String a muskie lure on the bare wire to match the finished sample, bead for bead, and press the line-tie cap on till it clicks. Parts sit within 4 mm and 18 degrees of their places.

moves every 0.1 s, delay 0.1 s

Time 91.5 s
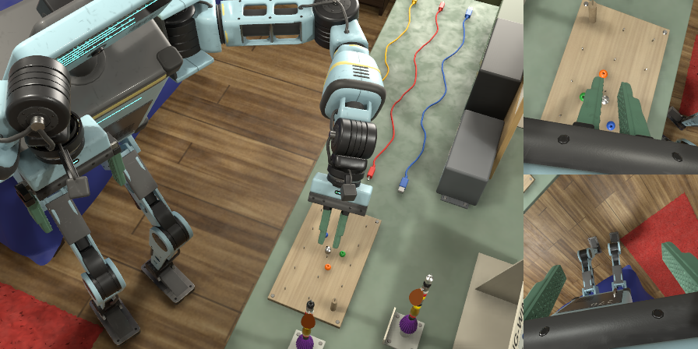C554 R437687375501600500423501436110e370669371 L533770405481582446406500534018e542721511

L502511503500502500500
hold
hold
hold
L499505500
L499510500
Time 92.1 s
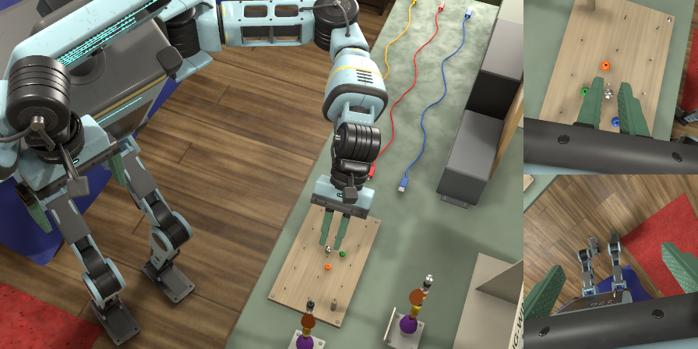C554 R437687375501600500423501436110e370669371 L534775407478582447407500538018e542723513

L499512500
L500512499
L500511500
L500508500
L500504500
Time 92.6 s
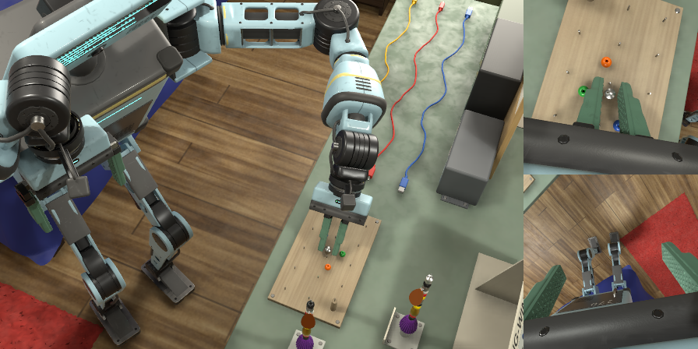C554 R437687375501600500423501436110e370669371 L534780407478582447407500538018e542726512

hold
hold
L500499500500500500482
hold
L500500500
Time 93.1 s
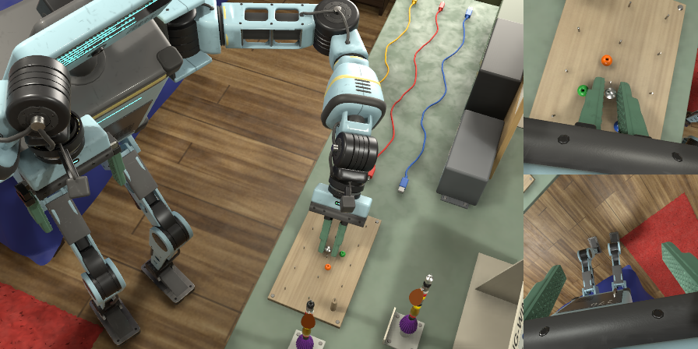C554 R437687375501600500423501436110e370669371 L534781407478582447407500538011e542726512

hold
L500499500
L500492499500499500500
L499482496500498500500
L494472488500497500500e500485490
Re500500500 L491467480500494500500e499480483
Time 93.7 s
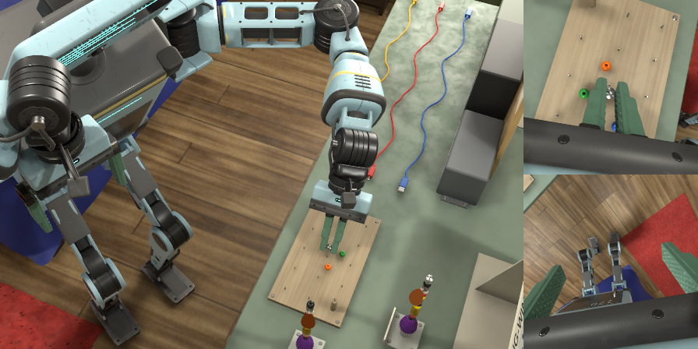C554 R437687375500600500423501436110e370669371 L534778406479582446407500536011e542725512

L492473481501489500500
L495482487500485500500
L496489490500482500500
L496486489499482500500
L495485487500482500500
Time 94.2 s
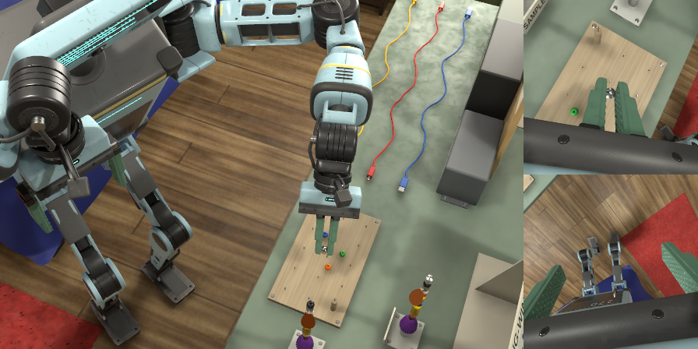C554 R437687375500600500423501436110e370669371 L530765397494582443401500511011e541716505

L494483485500482500500
L493480482500482500500
L492479480500481500500
L492478480501481500500e489479472
L492477480501482500500e486477470
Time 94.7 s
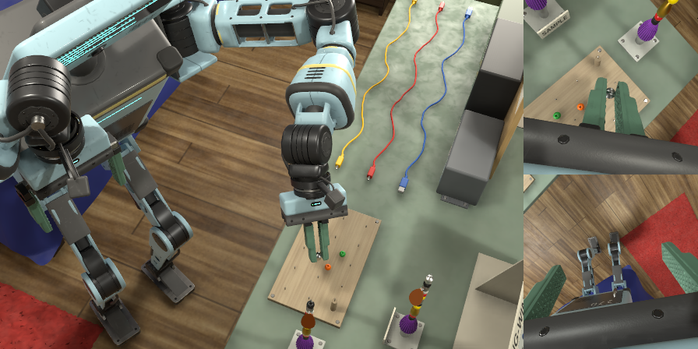C554 R437687375500600500423501436110e370669371 L526755388513582444403500477011e538708495

L492477480500482500500
L492478480500482500500
L491478480500482500500
L491478480500482500500
L492478481500482500500
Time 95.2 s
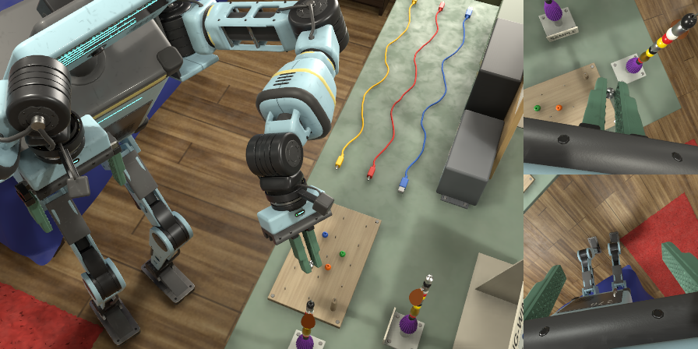C554 R437687375500600500423501436110e370669371 L522743378529582451414500449011e529697479

L492479482500481500500
L494482484500481500500
L496486487500482499500
L497489490500484499500
L497489489500486500500
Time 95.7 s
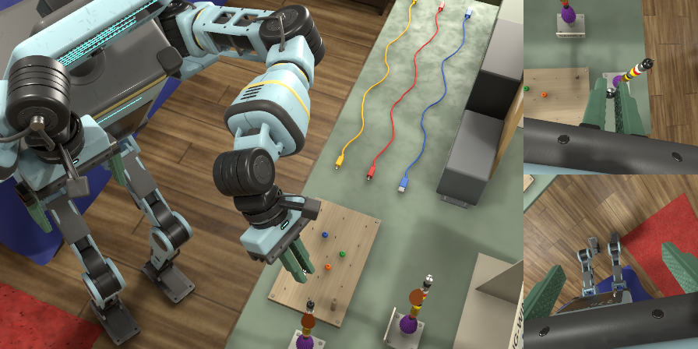C554 R437687375500600500423501436110e370669371 L518733369546582466439500420011e516691463

L498486484500490500500
L499483479500493500500
L501486479500495500500
L504490483499496499500
L504495490499497499500
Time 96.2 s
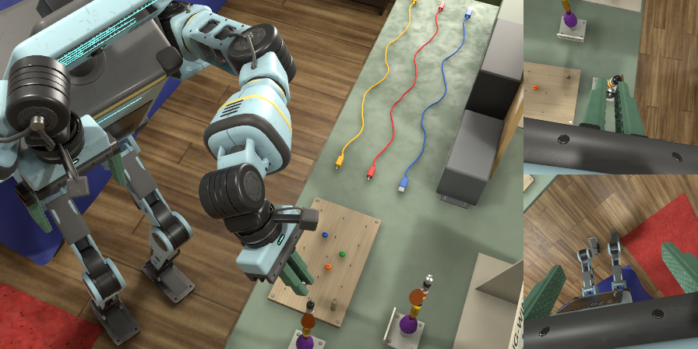C554 R437687375500600500423501436110e370669371 L518725360550582474453500412011e502691451

hold
hold
hold
L504501497
L507502495
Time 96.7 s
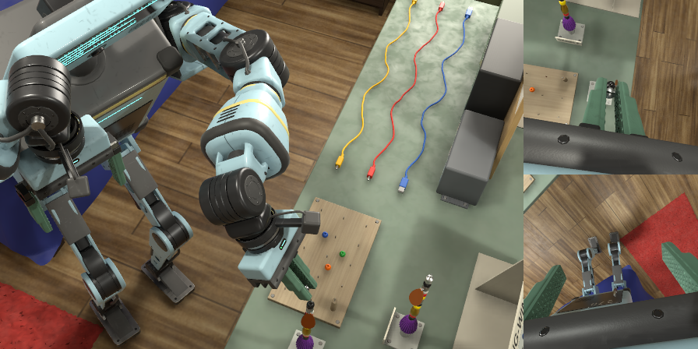C554 R437687375501600500423501436110e370669371 L519724358551582474454500411011e499692448

L506504495
L504505496
L502505498
L500505500
L500506500
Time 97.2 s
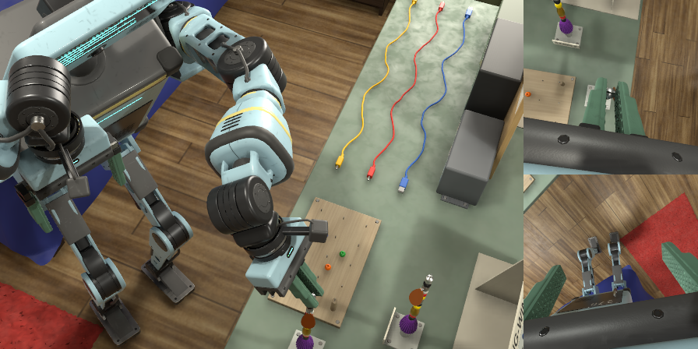C554 R437687375501600500423501436110e370669371 L521727356551582474454500411011e497694446

L500507500
L500506500
L500505500
L500507500
L500509500
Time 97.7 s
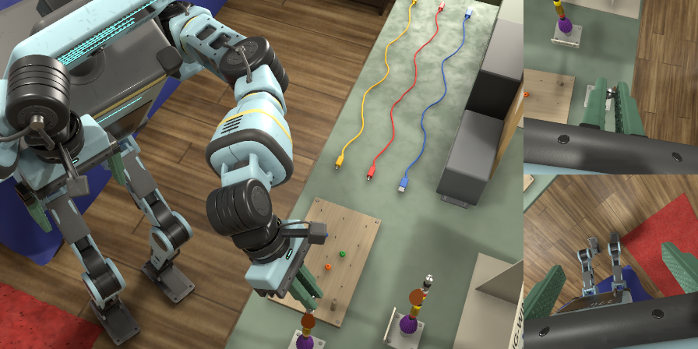C554 R437687375501600500423501436110e370669371 L521728356552581473455500411011e499695446

L500510500
L501511500
hold
hold
hold
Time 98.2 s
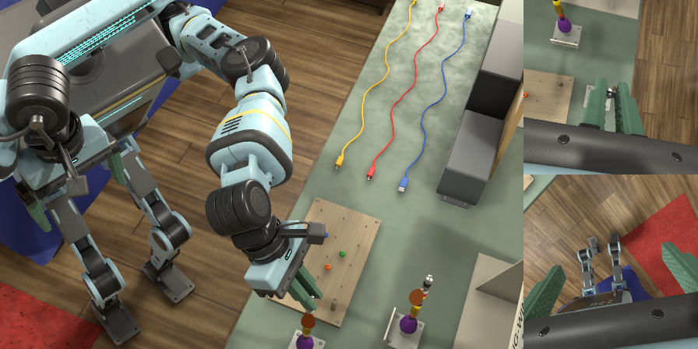C554 R437687375501600500423501436110e370669371 L521729356552581473454499411011e499695447

L501506500
L501502500
L501499500
L501497500
hold
hold
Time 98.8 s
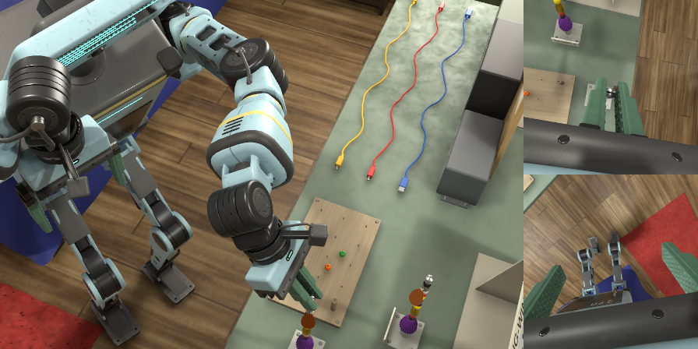C554 R437687375500600500423501436110e370669371 L521729356551582474454500411011e498695446

L501498500
L501499500500500500517
hold
hold
hold
L498500501
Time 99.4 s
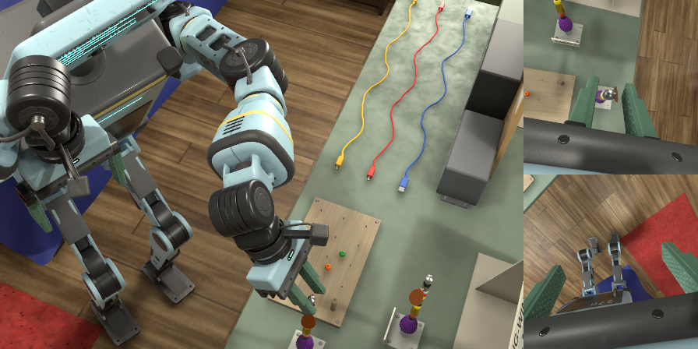C554 R437687375501600500423501436110e370669371 L521729356551582474454500411028e498695446

L492498504
L484496508500500500540
L471493514500500500540e503483511
L461490519500500500534
L456489521
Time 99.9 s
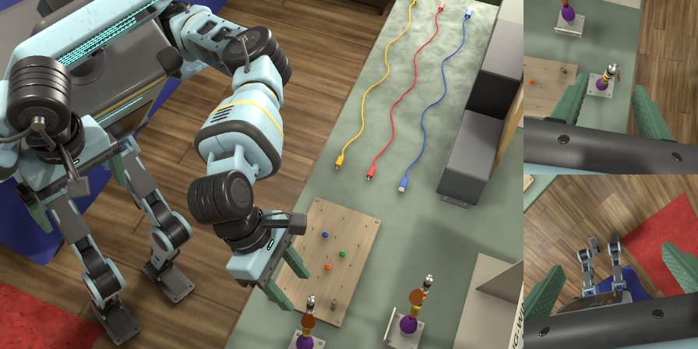C554 R437687375500600500423501436110e370669371 L512726361551582474454500411058e500691449

L457491521
L466493516
L478496510
L489498505
hold
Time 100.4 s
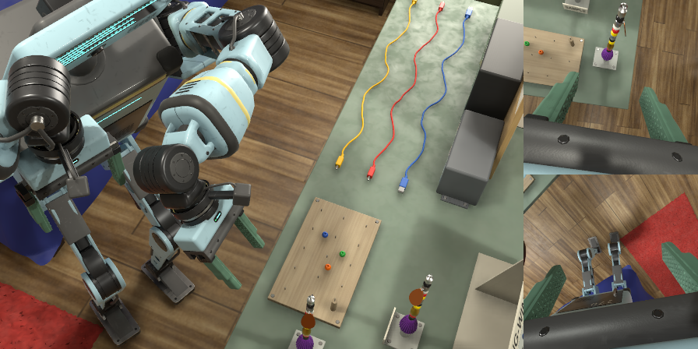C554 R437687375501600500423501436110e370669371 L495723369551582474454500411070e499683453

hold
L500501500
hold
hold
hold
hold
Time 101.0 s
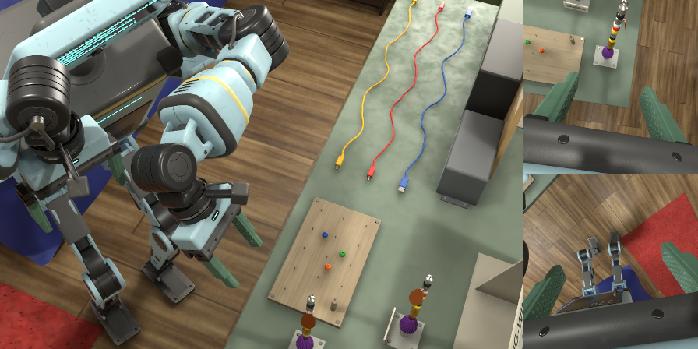C554 R437687375501600500423501436110e370669371 L494723369551582474454500411070e498683453

hold
hold
hold
hold
hold
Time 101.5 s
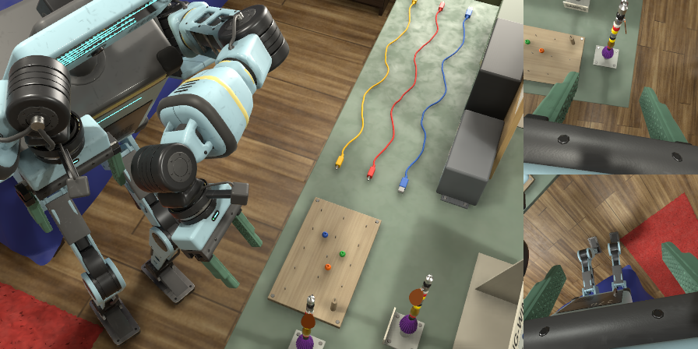C554 R437687375501600500423501436110e370669371 L494723369551582474454500411070e498683453

done
